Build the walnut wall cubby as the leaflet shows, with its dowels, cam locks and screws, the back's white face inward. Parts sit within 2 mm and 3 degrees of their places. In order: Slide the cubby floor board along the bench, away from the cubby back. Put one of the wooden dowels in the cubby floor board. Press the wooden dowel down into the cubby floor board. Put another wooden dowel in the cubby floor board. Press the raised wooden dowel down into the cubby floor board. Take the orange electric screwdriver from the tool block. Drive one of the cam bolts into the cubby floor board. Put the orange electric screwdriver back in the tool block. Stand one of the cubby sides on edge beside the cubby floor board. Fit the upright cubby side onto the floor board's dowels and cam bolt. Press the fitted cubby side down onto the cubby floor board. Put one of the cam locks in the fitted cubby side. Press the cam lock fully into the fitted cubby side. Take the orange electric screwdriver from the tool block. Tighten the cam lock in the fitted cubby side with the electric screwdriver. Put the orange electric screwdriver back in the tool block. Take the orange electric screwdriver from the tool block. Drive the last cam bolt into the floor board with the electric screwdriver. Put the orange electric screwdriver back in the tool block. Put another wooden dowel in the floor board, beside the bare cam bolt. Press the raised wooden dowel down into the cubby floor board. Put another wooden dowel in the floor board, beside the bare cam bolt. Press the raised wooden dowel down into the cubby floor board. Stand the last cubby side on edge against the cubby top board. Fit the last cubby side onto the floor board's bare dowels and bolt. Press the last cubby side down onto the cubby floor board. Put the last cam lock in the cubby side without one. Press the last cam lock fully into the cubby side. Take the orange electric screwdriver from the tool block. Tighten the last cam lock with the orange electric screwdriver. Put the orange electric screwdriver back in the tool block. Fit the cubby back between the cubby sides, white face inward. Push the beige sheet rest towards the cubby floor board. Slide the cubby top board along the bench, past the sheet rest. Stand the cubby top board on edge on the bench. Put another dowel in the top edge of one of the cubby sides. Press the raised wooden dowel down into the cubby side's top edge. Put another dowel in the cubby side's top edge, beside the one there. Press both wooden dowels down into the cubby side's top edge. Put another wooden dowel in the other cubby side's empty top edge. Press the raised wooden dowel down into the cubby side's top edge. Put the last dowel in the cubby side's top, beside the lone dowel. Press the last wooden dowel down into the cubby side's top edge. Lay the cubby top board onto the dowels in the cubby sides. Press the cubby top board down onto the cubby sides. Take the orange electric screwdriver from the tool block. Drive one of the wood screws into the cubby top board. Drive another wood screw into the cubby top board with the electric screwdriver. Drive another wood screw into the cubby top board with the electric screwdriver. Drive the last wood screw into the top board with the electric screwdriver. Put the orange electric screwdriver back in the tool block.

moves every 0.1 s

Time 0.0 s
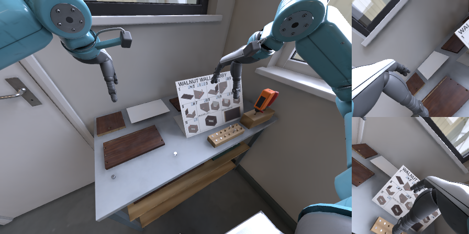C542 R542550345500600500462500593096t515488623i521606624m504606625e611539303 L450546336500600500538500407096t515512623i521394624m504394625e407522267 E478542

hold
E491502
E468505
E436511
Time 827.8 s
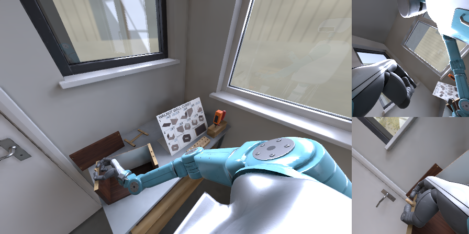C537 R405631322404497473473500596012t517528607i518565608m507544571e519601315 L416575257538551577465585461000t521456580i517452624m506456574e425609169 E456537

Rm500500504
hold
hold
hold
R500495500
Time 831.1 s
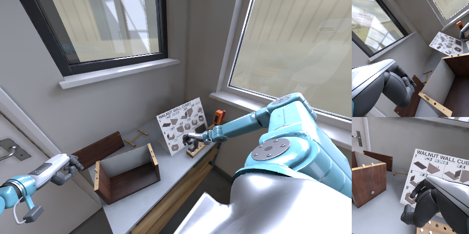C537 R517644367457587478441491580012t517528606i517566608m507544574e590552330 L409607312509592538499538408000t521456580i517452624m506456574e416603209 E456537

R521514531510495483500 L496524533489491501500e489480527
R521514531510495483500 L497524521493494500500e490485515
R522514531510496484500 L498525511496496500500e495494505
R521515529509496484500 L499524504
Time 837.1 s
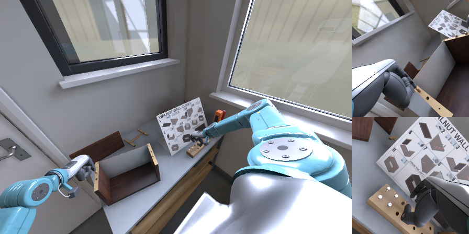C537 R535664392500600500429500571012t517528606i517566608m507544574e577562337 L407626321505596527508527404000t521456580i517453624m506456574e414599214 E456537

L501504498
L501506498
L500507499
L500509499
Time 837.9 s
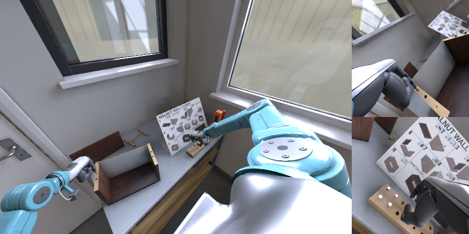C537 R535664392500600500429500571012t517528606i517566608m507544574e577562337 L407628321505595530508529405000t521456580i517453624m506456574e414601213 E456537

L499522496
hold
hold
Li500499500
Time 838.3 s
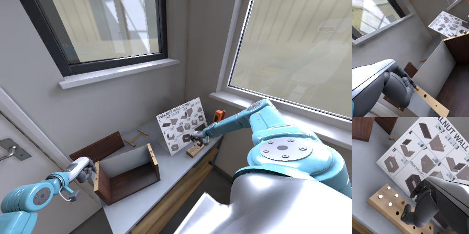C537 R535664392500600500429500571012t517528606i517566608m507544574e577562337 L406628321505595531508530405000t521456580i517452625m506456574e414601213 E456537

hold
Li499499500
Li499496501
Li499496502
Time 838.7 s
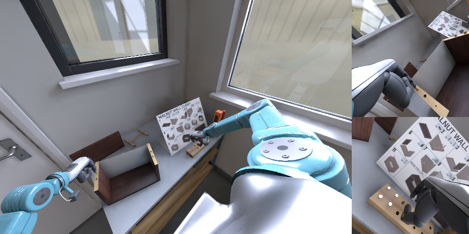C537 R535664392500600500429500571012t517528606i517566608m507544574e577562337 L406628321505595531508530405000t521456580i517451624m506456574e414601213 E456537

Li500501500
hold
Li499498501
Li499499500
Li499500500
hold
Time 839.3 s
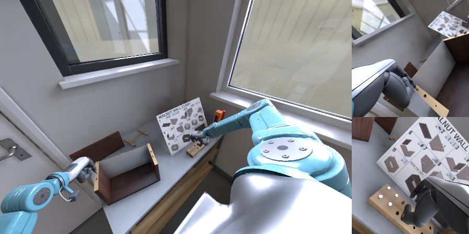C537 R535664392500600500429500571012t517528606i517566608m507544574e577562337 L406628321505595531508530405000t521456580i517452625m506456574e414601213 E456537

Li499499500
L500522497i500501500
L500525496i499500500
L500527496i500499500
L499528496i500501499
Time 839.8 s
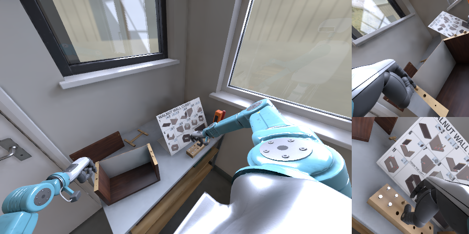C537 R535664392500600500429500571012t517528606i517566608m507544574e577562337 L406629321505595531508531405000t521456580i517452624m506456574e415601213 E456537

L499530496i500500499
L500531495i500501499
L500530494i499496501
Li500503500
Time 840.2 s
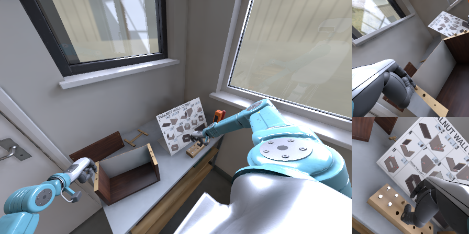C537 R535664392500600500429500571012t517528606i517566608m507544574e576562337 L406630321505595532508531405000t521456580i517451623m506456574e415601213 E456537

Li501506499
Li501507498
Li501508497
Li501505498
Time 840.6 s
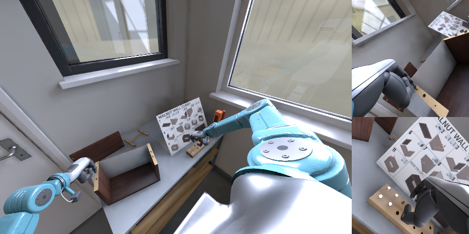C537 R535664392500600500429500571012t517528606i517566608m507544574e576562337 L406630321505595532508532405000t521456580i517453624m506456574e415601213 E456537

Li501505498
Li501506497
Li501507497
hold
Li502512495
Li502509496
Li502513494
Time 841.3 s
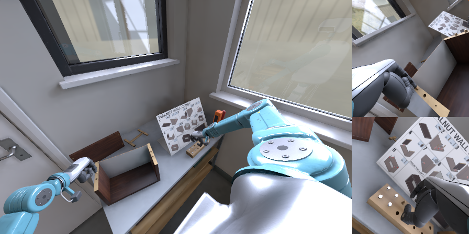C537 R535664392500600500429500571012t517528606i517566608m507544574e577562337 L406630321505595532508532405000t521456580i519454623m506456574e415601213 E456537

Li501511495
L501531493i500510496
L500532492i502510496
L500532492i502511495
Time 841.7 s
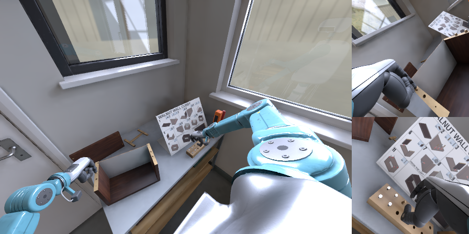C537 R535664392500600500429500571012t517528606i517566608m507544574e576562337 L406630322505595532508532406000t521456580i518455623m506456574e415601213 E456537

L500531492i503512494
L500525493
L500516493
L500505494
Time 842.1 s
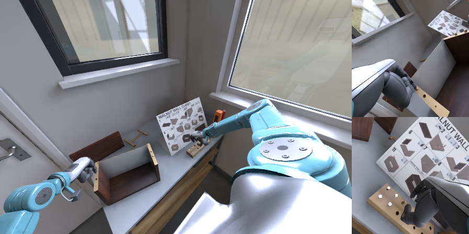C537 R535664392500600500429500571012t517528606i517566608m507544574e577562337 L407629321505595530508529405000t521456580i518454623m506456574e415601213 E456537

L500494496
L498484495
L495476494
L487477486i499494503
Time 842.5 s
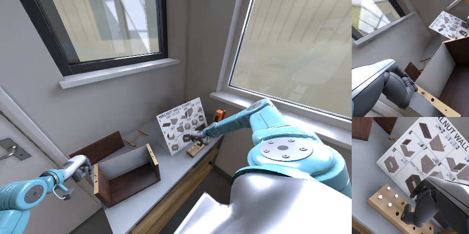C537 R535664392500600500429500571012t517528606i517566608m507544574e577562337 L405623318505596528508527404000t521456580i520465618m506456574e413599213 E456537

L478479477i498491505
L474480471i498490505
L475481470i499494503
L480484476i499496501
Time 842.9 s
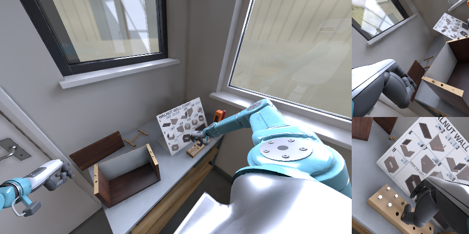C537 R535664392500600500429500571012t517528606i517566608m507544574e577562337 L395614306505596528508527404000t521456580i518454624m506456574e406597204 E456537

L485488483
L491494491i500498501
L496498496i500498501
hold
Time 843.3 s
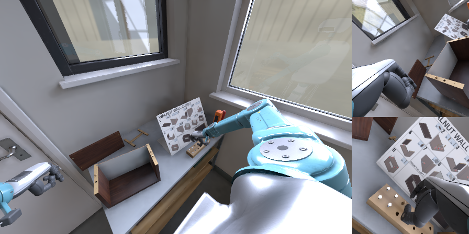C537 R535664392500600500429500571012t517528606i517566608m507544574e577562337 L392612303505596528508527404000t521456580i518453624m506456574e403595200 E456537

hold
hold
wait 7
R499506500t500502500
R498511500t501507497i501493497m500500499
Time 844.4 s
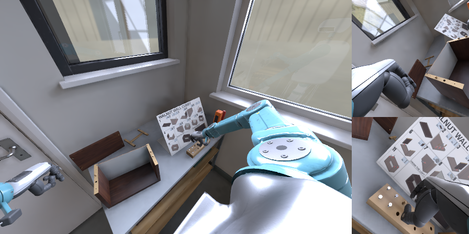C537 R535666392500600500429500571011t517529606i517565608m507544574e577563337 L392612303505596528508527404000t521456580i518452625m506456574e403595200 E456537

R498513500t500502500i500498500m500500501
R499510500t501505498i501495498m500499500
R500508500t501513494i502488494m500500498
R500507500t500499500i500499500m499500500
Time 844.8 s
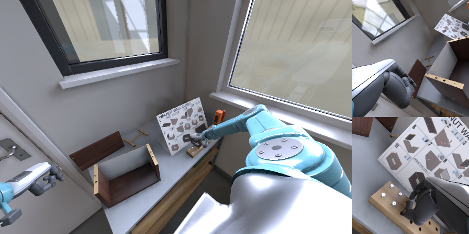C537 R534670392500600500429500571000t518538603i519557604m507544573e575567336 L392612303505596528508527404000t521456580i518452625m506456574e403595200 E456537

R500505500t500504499i501495499m500500499
R500504499t500493504i499506504m500500502
Rt500495503i499505503
Rt500494503i499506503
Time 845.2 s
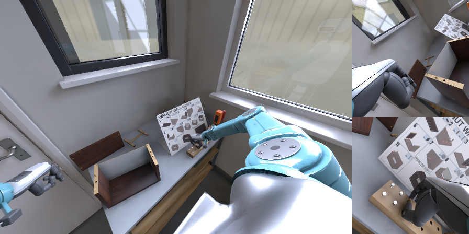C537 R535671392500600500429500571005t518532606i518561608m506543574e575568336 L392612303505596528508527404000t521456580i518452625m506456574e403595200 E456537

Rt499498501i499502501
hold
Rt500501499i500500499
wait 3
R500499501
hold
R500499501
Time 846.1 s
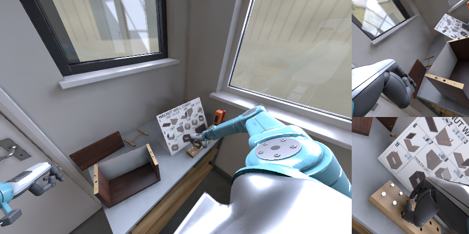C537 R535671392500600500429500571006t518532606i518562607m506544574e575568336 L392612303505596528508527404000t521456580i518452625m506456574e403595200 E456537

hold
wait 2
Rt500504500i500495500
hold
hold
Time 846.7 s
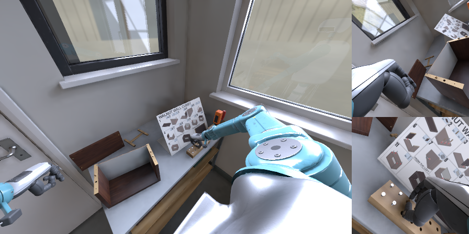C537 R535670392500600500429500571002t518534606i518559608m506544574e575568336 L392612303505596528508527404000t521456580i518452625m506456574e403595200 E456537

Rt500502500i501495500
hold
Rt500502500i501495500
Rt500499499i500499499m500500499
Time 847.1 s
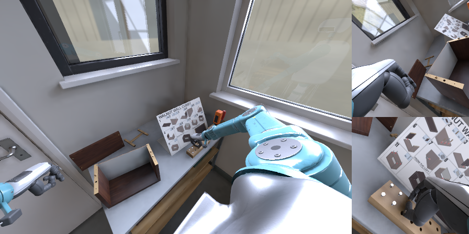C537 R535670392500600500429500571000t518536607i519555608m506544574e575568336 L392612303505596528508527404000t521456580i518452625m506456574e403595200 E456537

Rt500501498i500498498m500500497
Ri500499498
Rt501504499i501497499m500500497
Rm500500497
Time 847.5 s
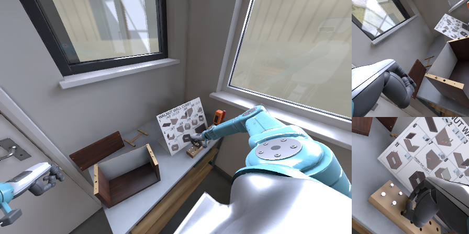C537 R535670392500600500429500571000t518536605i519555607m507544571e575568336 L392612303505596528508527404000t521456580i518452625m506456574e403595200 E456537

Ri500497499m500500497
Rm500500497
R500498500m500500497
R500494500m500500497
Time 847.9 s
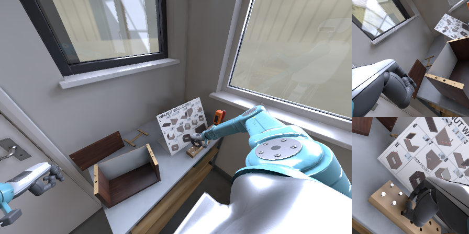C537 R535670392500600500429500571000t518536606i519555608m507544568e575568336 L392612303505596528508527404000t521456580i518452625m506456574e403595200 E456537

R500491500
R500491500m500501498
R500491500
R501492500
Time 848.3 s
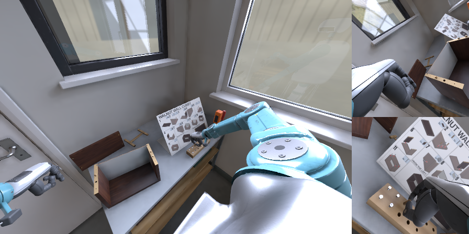C537 R534667392500600500429500571000t518536606i519555608m507544565e576564337 L392612303505596528508527404000t521456580i518452625m506456574e403595200 E456537

R501494499
hold
hold
hold
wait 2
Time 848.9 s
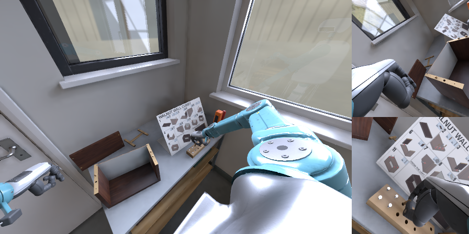C537 R535665392500600500429500571000t518536606i519555608m507545565e577562337 L392612303505596528508527404000t521456580i518452625m506456574e403595200 E456537

hold
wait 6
R499491501
R498483500
R495477497500499500500
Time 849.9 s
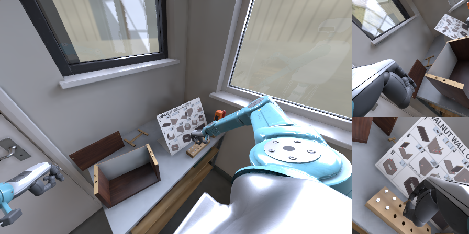C537 R534660392500600500429500571000t518536606i519555608m507545565e577559337 L392612303505596528508527404000t521456580i518452625m506456574e403595200 E456537

R493478494
R493483494500499500500
R493490494500499500500
R494493494499498500500
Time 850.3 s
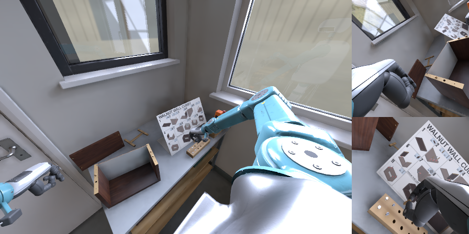C537 R531654389500600500428500569000t518536606i519555608m507545565e578551338 L392612303505596528508527404000t521456580i518452625m506456574e403595200 E456537

R494494495
R493494495500498500500
R493494495
R493493495500499501500
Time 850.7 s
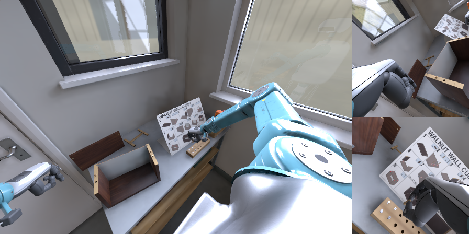C537 R528651387500600500426500568000t518536606i519555608m507545565e578548339 L392612303505596528508527404000t521456580i518452625m506456574e403595200 E456537

R493493496500499501500
R491491493500498500500e506497496
R483482486500496499500e514497492
R475474477500494499500 L500501500
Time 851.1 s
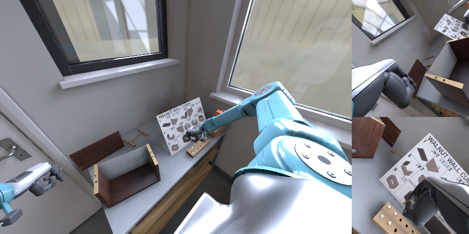C537 R525648385499600502426498567000t518536606i519555608m507545565e579547338 L392612303505596527508527404000t521456580i518452625m506456574e404595200 E456537

R466464469499492500500
R465465466498491500500e517500487
R469469473500492500500e511503491
R472472477500493500500e505502495
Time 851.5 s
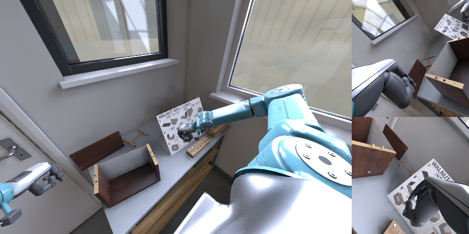C537 R511633373499600501418499558000t518536606i519555608m507545565e586547334 L392612303505596528508527404000t521456580i518452625m506456574e403595200 E456537

R470472477500493500500e501500498
R469473476500494500500
R467476475500494501500
R465479476500493501500
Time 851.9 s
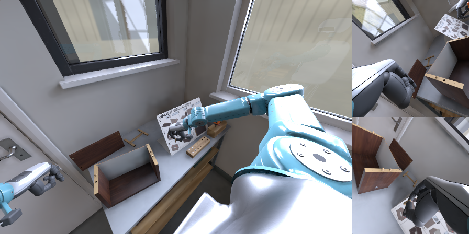C537 R498622362498600501413498550000t518536606i519555608m507545565e585546334 L392612303505596527508527404000t521456580i518452625m506456574e403595200 E456537

R463484475500492501500
R461488475500492501500
R459493475501492500500
R457497475501492500500e462496518
